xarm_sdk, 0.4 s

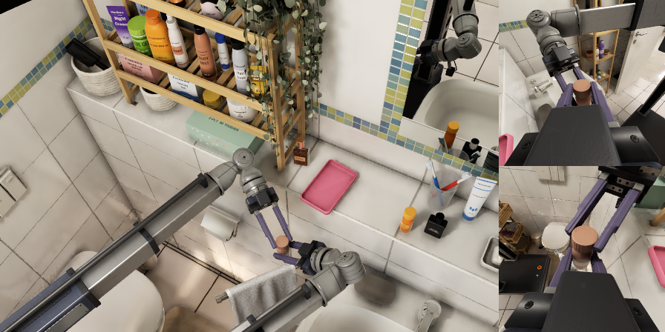R 662 -242 35, 5 83 -56, 100 -6 1, 33. L 664 -240 89, -52 -78 -33, -83 55 0, 34. Camera 153 -597 1393, 43 35 -83, 52 -85 -9
right.set_servo_cartesian([661.6, -241.9, 35.3, 179.2, -56.0, 87.4])
right.set_gripper_position(346)
left.set_servo_cartesian([663.7, -239.8, 89.0, -179.3, -70.5, -124.4])
left.set_gripper_position(356)

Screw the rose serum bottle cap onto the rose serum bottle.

right.set_servo_cartesian([662.4, -240.3, 35.2, 179.3, -56.1, 87.8])
right.set_gripper_position(569)
left.set_servo_cartesian([661.9, -241.1, 88.7, -179.4, -70.5, -125.2])
left.set_gripper_position(190)
